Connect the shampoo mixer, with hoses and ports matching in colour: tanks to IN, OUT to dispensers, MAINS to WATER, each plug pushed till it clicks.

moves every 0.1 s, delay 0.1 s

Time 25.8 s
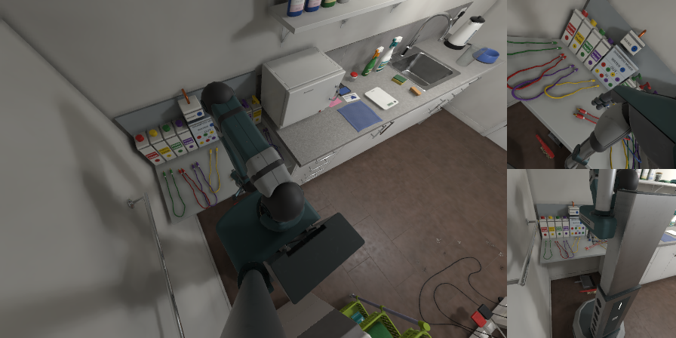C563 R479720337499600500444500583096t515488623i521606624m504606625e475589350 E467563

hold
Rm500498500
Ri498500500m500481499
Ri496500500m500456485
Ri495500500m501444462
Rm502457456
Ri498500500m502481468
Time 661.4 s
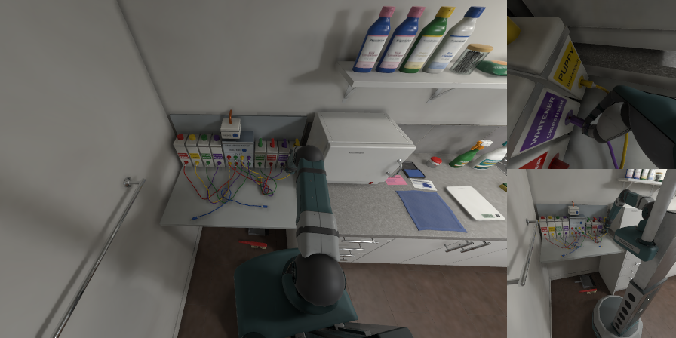C549 R551723443449561561576565498000t512539623i516555626m507544564e548607352 E490549

R497497516t504507498i502489496m500501498
R498497517t504506499i502490497
R498496518i502490497
R497496518t504505499i502491497m500500501
R497495518t504504499
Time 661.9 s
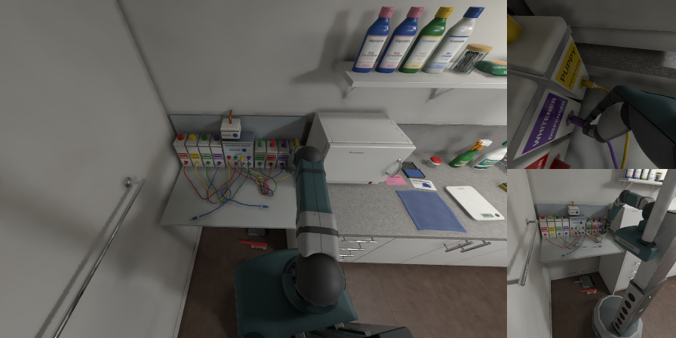C549 R551722444449561561575566497000t512539624i516557626m507545563e548607353 E490549

R497497518t503502500i501492498m500499502
R496499517i501492498m500499503
R497499516t503504499i502490497
R497498516t502503499i501491497
Rt502502499i501492498m500500501
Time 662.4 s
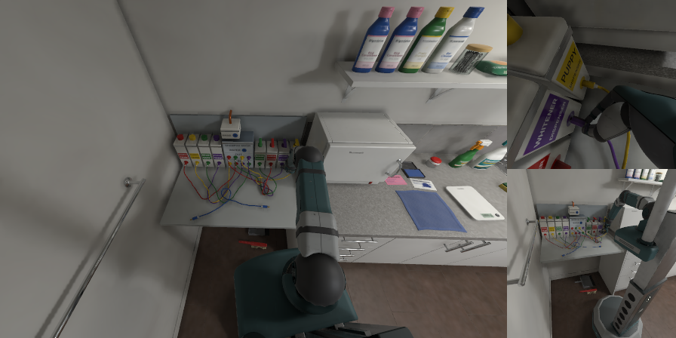C549 R551722444449561561575566497000t513539624i516558626m507544566e548608353 E490549

R497497515t502501500i501493499m500500502
R498499507t502499500i501496499
R500501499503500500500t502494501i500503499m499501503
R500502497t501491501i499507499m499501504
R499501497501500500500t500491500i499509499m500500502
R499500496t500494500m500500502
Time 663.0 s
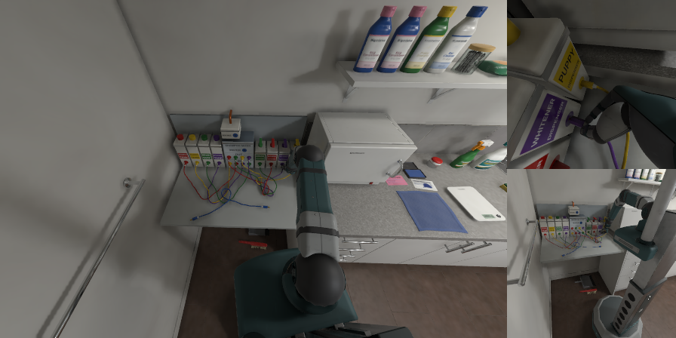C550 R552723442450560562576565498003t515534624i516559625m506545570e549606351 E490549

R500500496i500503500m500500502
hold
hold
Rm500499501
hold
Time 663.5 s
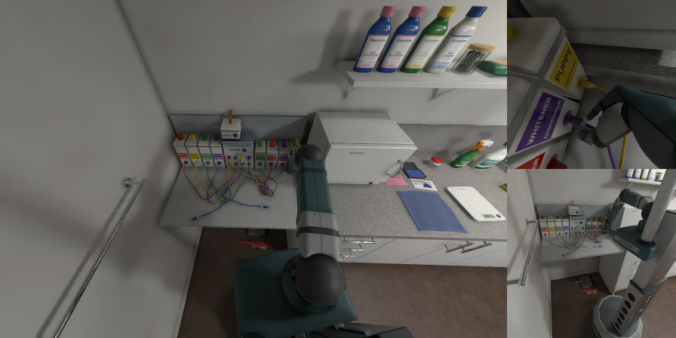C549 R551723441450560563576565499012t515528624i515566625m506545573e548605351 E490549

Rm500499501
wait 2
R499500500
R499500501t500505500i500495500
hold
Rt500505500i500495500
Rt500505500i500494500
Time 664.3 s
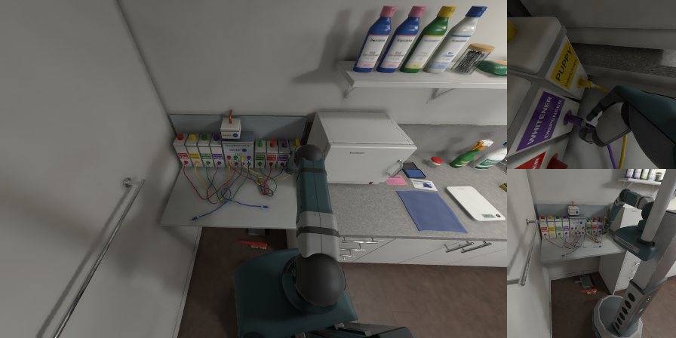C549 R551723441450560562576565499007t515531625i515562626m506544574e548605351 E490549

R500500500t500505500
Rt500505500i500496500
Rt501505498i501495498
Rt501512496i502487495m500500498
Rt502514495i503484494m500500497
